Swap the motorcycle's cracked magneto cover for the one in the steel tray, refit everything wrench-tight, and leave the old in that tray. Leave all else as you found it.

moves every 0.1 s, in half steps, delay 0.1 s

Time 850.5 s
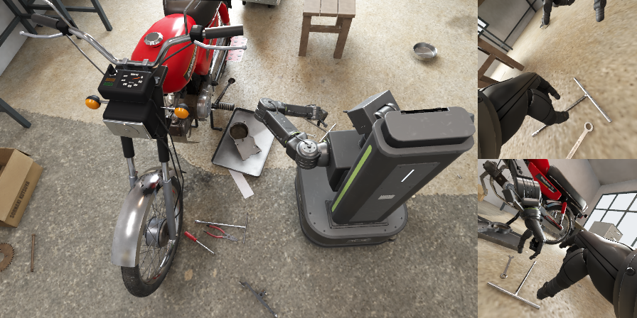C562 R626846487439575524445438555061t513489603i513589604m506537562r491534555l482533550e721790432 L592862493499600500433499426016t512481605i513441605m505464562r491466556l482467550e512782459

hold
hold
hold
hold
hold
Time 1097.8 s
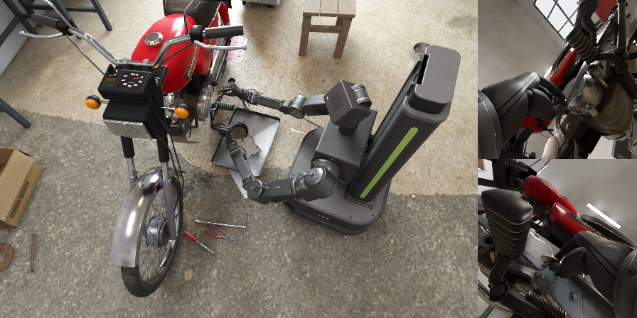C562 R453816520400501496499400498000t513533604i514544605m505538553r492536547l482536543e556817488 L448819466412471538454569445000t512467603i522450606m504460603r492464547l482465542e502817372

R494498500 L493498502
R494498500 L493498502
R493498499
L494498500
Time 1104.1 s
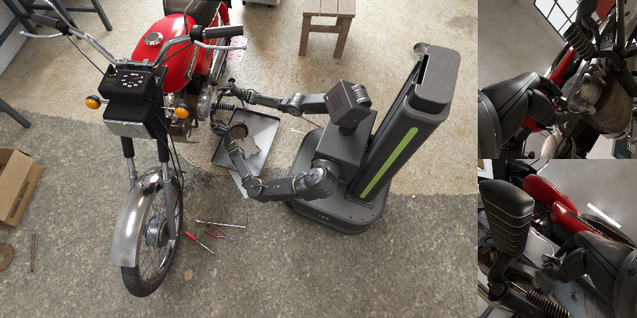C562 R451816521400501496499400498011t513522605i513556605m505537562r492534555l482533550e553813489 L446819467412471538454570445030t512482604i520439605m505439605r492466555l482466549e502816374

R511498499 L508500497
R526496501 L515502495
R554488502 L526504488
R581482502 L539506483t501503500i500497500m500497500
R607476490 L549510477500502497500t501509500i500492500m500491500
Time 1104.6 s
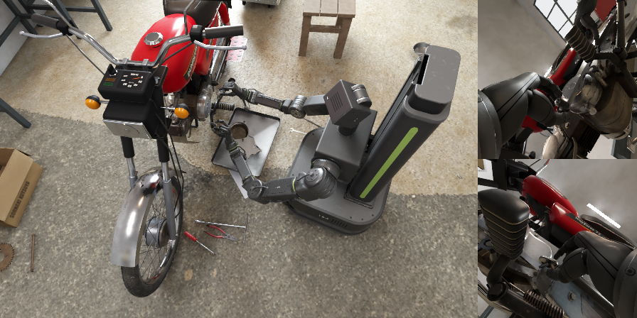C562 R455816521400501496499400498012t513522605i513557605m505537562r492534555l482533550e558819488 L448819466412471538454570445032t512483604i520438605m505438605r492466556l482467550e502817372

R622474476 L555516474498502493500t500514500i500487500m500487500
R629476459 L555518474499504486500m500489500
R623482451e638550480 L548520476499506480500t500507500
R587488459e607520508 L531514482502506483500
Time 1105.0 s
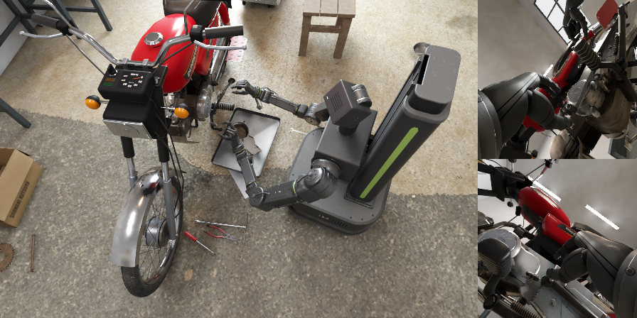C562 R471813519400502497498400498012t513522605i513557605m505537562r492534555l482533550e581833485 L455822463411474538455570445052t513493604i520428605m505428605r492466556l482467550e504821364

Re571492541 L516508490501504490500
Re543474564
Re529466570
R501500498e523460571
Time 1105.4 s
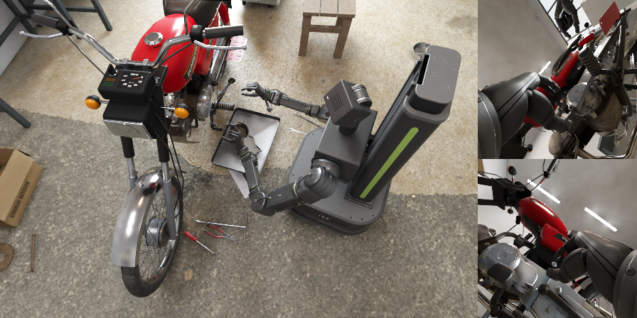C562 R485811513400501497499400498012t513522605i513557605m505537562r492534555l482533550e596834489 L460824460411482541460574446060t513497604i520425605m505424605r492466556l482467550e506823360

Re517454571
Re513450570
Re506446569
Re502442568
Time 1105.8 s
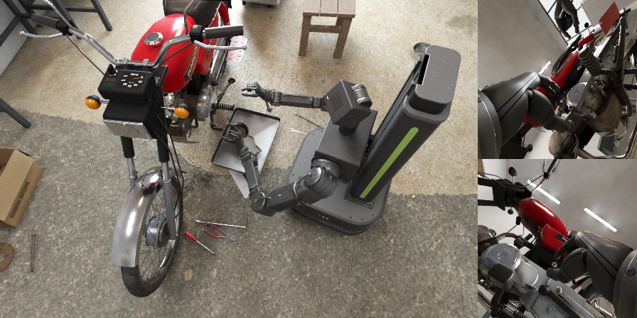C562 R485811513400501496499400498012t513522605i513557605m505537562r492534555l482533550e600827501 L461824460411482541460574446060t513497604i520425605m505424605r492466556l482467550e506823360

Rt500499500e497436564
R526494488t500498500i500502500e522446551 L504502495500502494500
R563488467498502499500e560464531 L511510491499504483500
R566466452493508496500t500498500e577490506 L515516486500506473500
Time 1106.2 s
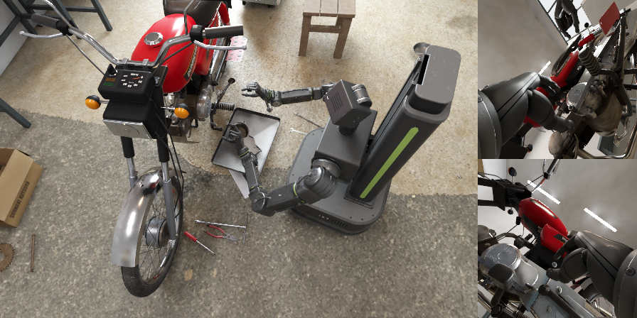C562 R485811513400501497499400498013t513522605i513557605m505537562r492534555l482533550e600817512 L461824460411482541460574446060t513497604i520425605m505424605r492466556l482467550e506823360

R535440445482518490500e555522476 L517518483499508467500
R489430448479522482500 L517518483499508467500
R460444449478520470500e482576423 L516518485499508467500
R450472448483512461500e464570426 L516518485499508467500
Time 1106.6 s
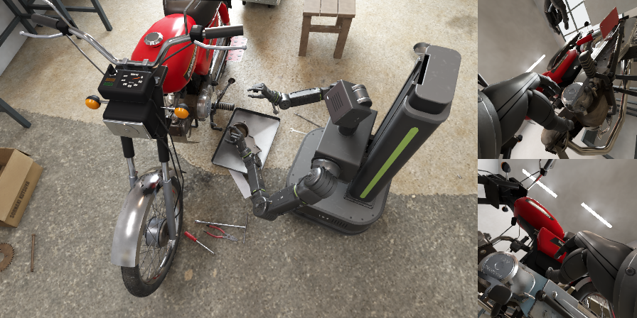C562 R493805506400505503495400504015t513520605i513559605m505537562r492534555l482533550e610819510 L463827458410495544470579447060t513497604i520425605m505424605r492466556l482467550e507824354

R449494442489502458500e457526473 L516518485499508467500
R454512441496494456500e455472533 L514518483499508467500
R458530442498490453500e455438570 L513518485499508467500
R465546448502488452500 L513518485499508467500
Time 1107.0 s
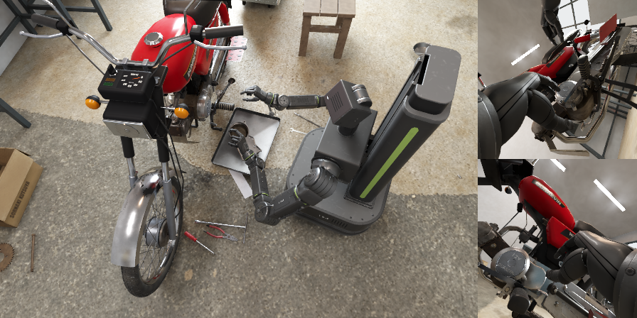C562 R484801496405529508472405514016t513520605i513559605m505537562r492534555l482533550e604825504 L466832455414515549485584448060t513497604i520425605m505424605r492466556l482467550e509825349

R473556452505488451500 L516518485499510467500
R479558455508486451500 L514518483499510467500
R483560456510482453500 L513518485499510467500
R487560457510480455500e449416549 L513518485498508469500
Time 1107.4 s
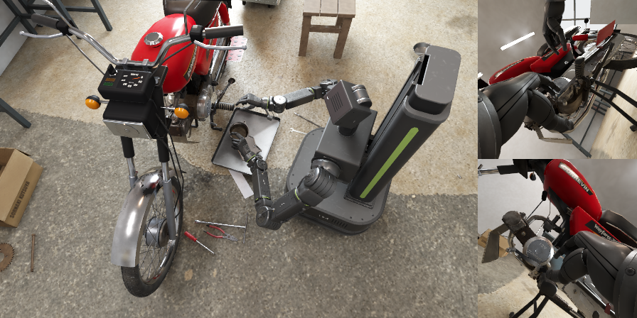C562 R479810487416554502447416510016t513520605i513559605m505537562r492534555l482533550e596814514 L469836453421531553499585448060t513497604i520425605m505424605r492466556l482467550e510825344

R492560458510478458500e436380555 L513518485498508469500
R496558462510478458500e417336558 L513518485499508470500
R502560467511478460500e404310543 L512518486501508469500
R510564477511478460500e398310517 L512518486499508467500
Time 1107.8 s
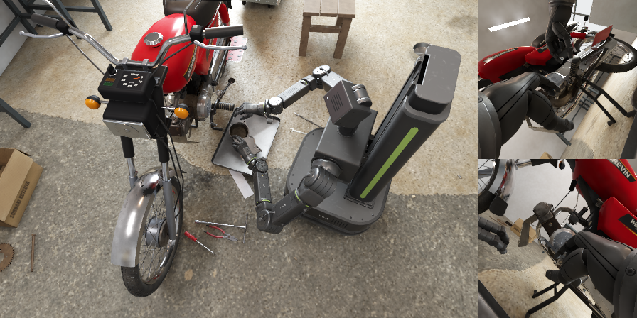C562 R477820479429571497429429499016t513520605i513559605m505537562r492534555l482533550e586797523 L471839451430544556510584447060t513497604i520425605m505424605r492466556l482467550e511824340

R513564482514476459500e402332491 L513518485499508467500
R516564485514474459500e409360471 L513518485499508467500e499490486
R519562485514472459500e418390460 L513520485499508467500e494488479
R523562483516470461500e429418457 L513520485498508466500
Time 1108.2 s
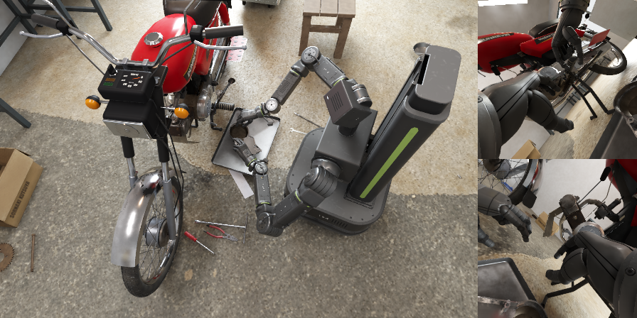C562 R479833474450586494416449482016t513520605i513559605m505537562r492534555l482533550e569769524 L474843448443557559525580446060t513497604i520425605m505424605r492466556l482467550e511822336

R527558484514470462500e438440456 L513520485498508466500
R529556485514468462500e446454458 L513520485498508469500
R532554488513468464500e449466458 L512520486498510469500
R533554489512468465500e455476460 L510520485498508469500
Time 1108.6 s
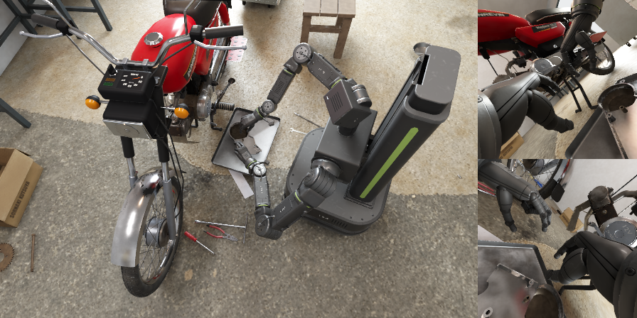C562 R483842471468595494412468466016t513520605i513559605m505537562r492534555l482533550e559757517 L476847446457567561536575444060t513497604i520425605m505424605r492466556l482467550e509819333

R536554489512468465500e462490467 L511518488499508470500
R533550492509468468500 L511516488500508473500
R528542492507472474500 L508514491500506476500
R518528495505480483500 L507510492499504483500
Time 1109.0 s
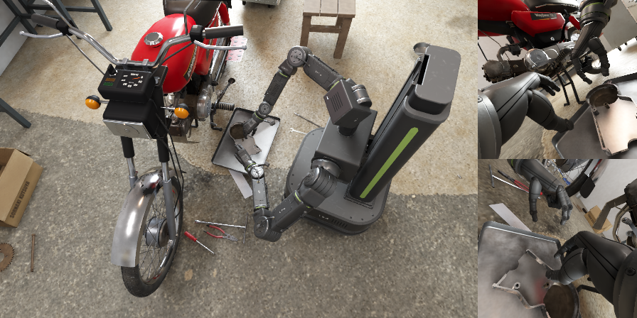C562 R490853470491600498417491445016t513520605i513559605m505537562r492534555l482533550e552755511 L479851444474574562547566442060t513497604i520425605m505424605r492466556l482467550e508817330

R510516498
R504506498
hold
hold
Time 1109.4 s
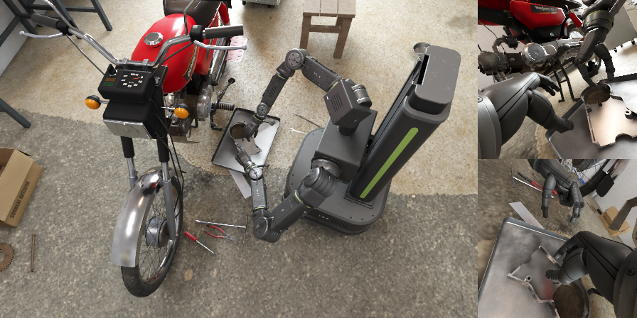C562 R493857469499600499421499438016t513520605i513559605m505537562r492534555l482533550e551756510 L480852443481576562551562441060t513497604i520425605m505424605r492466556l482467550e507815329

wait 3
Ri500501500
Rt500494501i499508501
Rt500483501i499519501
Rt500475500i500526499
Rt500476498i501522497
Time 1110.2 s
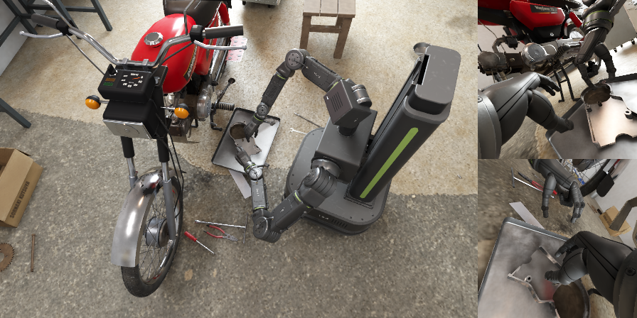C562 R493857469499600499421499438021t513517605i513563606m505537562r492534555l482533550e550756510 L480852443480576562551562441060t513497604i520425605m505424605r492466556l482467550e507815329

Rt500484497
hold
Ri500503499
hold
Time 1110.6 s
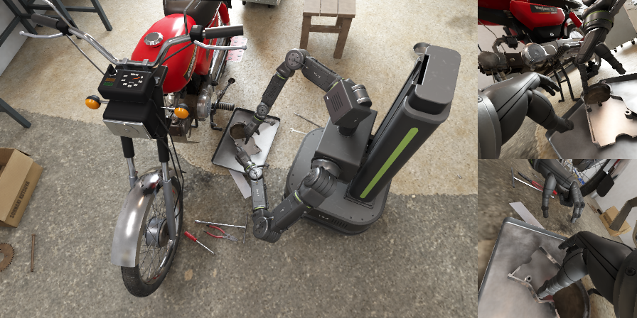C562 R493857469499600499421499438059t513491603i513586605m505537562r492534555l482533550e550756510 L480852443480576562551562441060t513497604i520425605m505424605r492466556l482467550e507815329

hold
Lt501499500i500499500
Lt519488501i500491498m500495501r500501502
Lt541468493i501477493m500482501r499498520l501502506
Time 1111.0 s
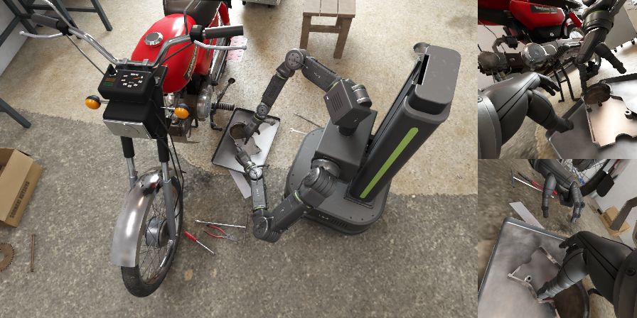C562 R493857469499600499421499438061t513489603i513589604m505537562r492534555l482533550e550756510 L480852443480576562551562441060t514497604i520424605m505424605r492466556l482467550e507815329

Lt546447478i502464483m499465494r496470543l496489529
Lt526436464i502465478m498455481r494425533l487456536
Lt497443464i501479484m498470485r495420509l482432516
Li500490491r497443487l487441493
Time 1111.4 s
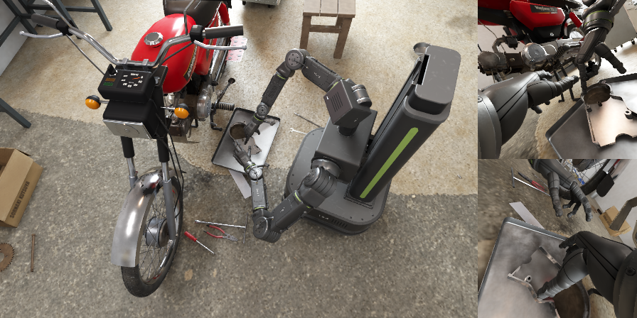C562 R493857469499600499421499438061t513489603i513589604m505537562r492534555l482533550e550756510 L480852443480576562551562441042t565438578i522386587m504382596r487419602l474445587e507815329

Lt487486492i500498498m500495495r499476484l494474488
Lt494496498i499509507m500502500r500492493l500492493
Lt500501501i498529513m500519509r501508505l501501501
Lt502503502i498543507m500541510r502531512l504515507
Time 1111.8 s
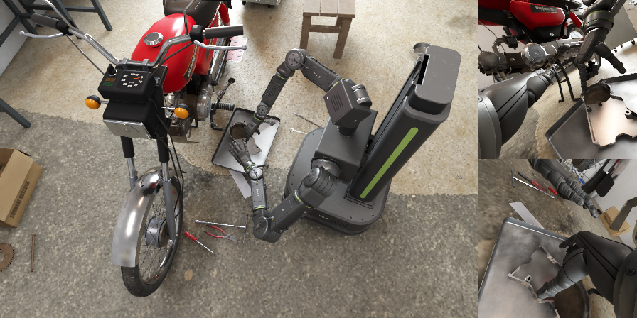C562 R493857469499600499421499438061t513489603i513589604m505537562r492534555l482533550e550756510 L480852443480576562551562441021t550415564i522386587m503377591r485380584l465401575e507815329

Lt503504503i498538500m501545503r503547506l506533506
Lt504504502i499524493m501534495r502541497l506535499
Lt503502500r501522494l504523495
Lt502501501m500506496r501508497
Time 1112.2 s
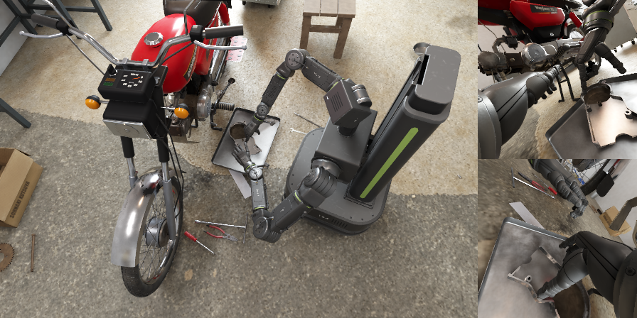C562 R493857469499600499421499438061t513489603i513589604m505537562r492534555l482533550e550756510 L480852443480576562551562441000t553419566i519431589m504426596r488430591l472436580e507815329

Lr500503498l501504498
Ll500503498
Lr500501499 B500500501
B500501507
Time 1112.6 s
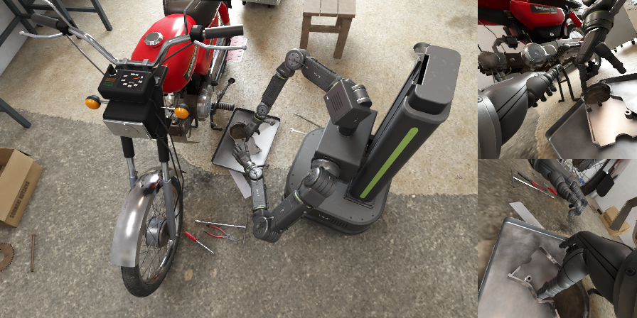C562 R493857469499600499421499438061t513489603i513589604m505537562r492534555l482533550e550756510 L480852443480576562551562441000t554419567i519432588m504429593r489434589l473442577e507815329

B500503517
Lt500501500 B500506530
B500508542
B500509552
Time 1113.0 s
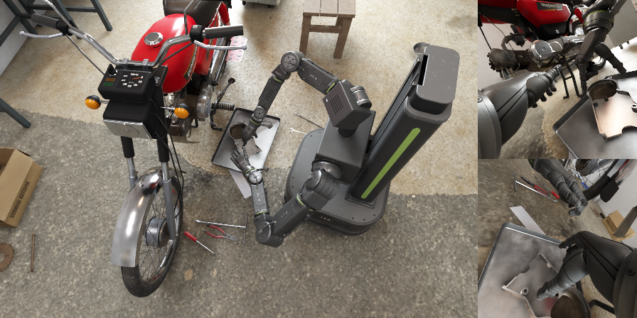C562 R488857461499600499425499434061t513489603i513589604m505537562r492534555l482533550e545756506 L477852434477576561554562444000t554419567i519432588m504429593r489434589l473443576e510815325

B500511561
B500512569
Lt500499500 B500514576
B500514580
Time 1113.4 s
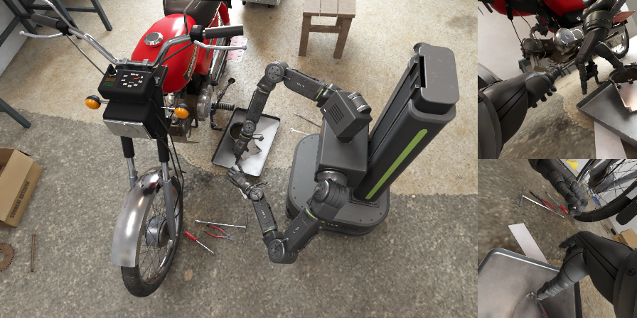C562 R479857440499600499436499423061t513489603i513589604m505537562r492534555l482533550e526756492 L471852412468576557562562453000t554420567i519432588m504429593r489434589l473443576e522815307

B500515582
B500515582
Lt500501500 B500515581
Lt501501500 B500514577
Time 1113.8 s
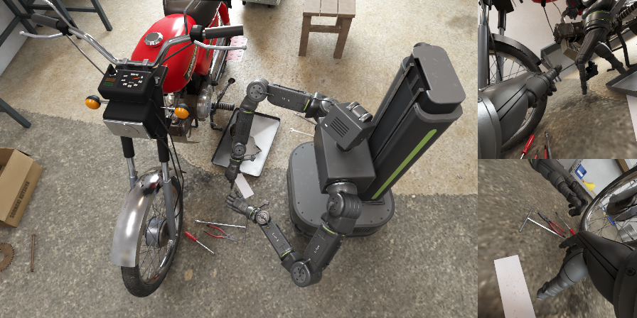C562 R469857402500600499458499409061t513489603i513589604m505537562r492534555l482533550e504756468 L469852373454576547573562471000t554419567i519432588m504429593r489434589l473443576e543815287

Lt500501500 B499513572
B499511565
B500510557
B501508546
